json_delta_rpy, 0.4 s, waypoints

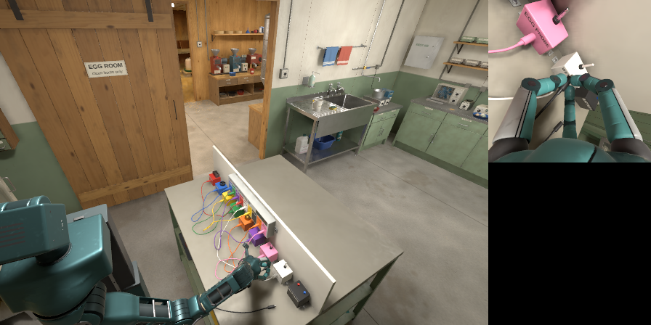R 69 631 965, -1 82 -57, 86 29 41, 9, tips 0 -14 152, 9 5 151, -13 7 152. Base. Camera 521 225 1943, -72 42 -56, 49 87 3

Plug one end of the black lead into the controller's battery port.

{"arm": {"position": {"x": 0.3, "y": 1.0, "z": 0.1}, "grip": 0.00, "thumb": {"thumb_x": 0.0, "thumb_y": 3.1, "thumb_z": -1.3}, "index": {"index_x": -0.7, "index_y": -0.1, "index_z": -0.5}, "middle": {"middle_x": 2.2, "middle_y": -4.1, "middle_z": -1.1}}}
